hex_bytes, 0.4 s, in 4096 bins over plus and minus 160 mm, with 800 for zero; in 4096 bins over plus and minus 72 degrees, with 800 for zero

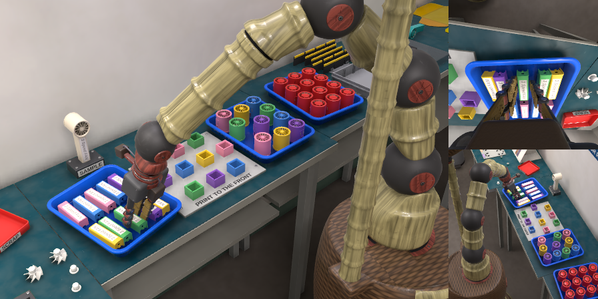R -222 825 896, -29 93 23, -63 0 -78, 30. Base. Camera 1660, -1 58 82, 100 1 0

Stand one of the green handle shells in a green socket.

80F80481F800800800D6C800800800
